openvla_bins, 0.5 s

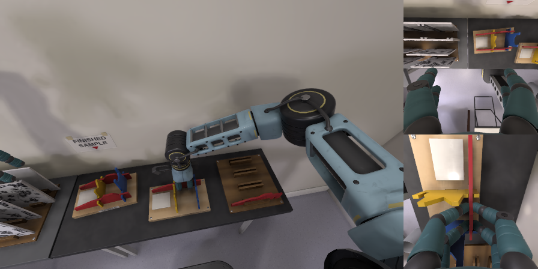R -65 175 620, -1 64 76, -18 -75 63, 0, tips 19 -7 130, 19 8 130, -19 8 130, -19 -8 129. L -473 84 351, 0 67 74, 99 -13 11, 112, tips 19 66 131, 19 -66 131, -19 -66 131, -19 66 131. Base. Head -10 48. Camera 632, 0 -67 -74

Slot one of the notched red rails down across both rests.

128 110 110 128 128 128 38 128 114 131 128 143 132 128 144 132 128 111 133 128 128 129 128 128 128 255 128 128 128 128 128 128 128 128 128 128 128 128 128 128 128 128 128
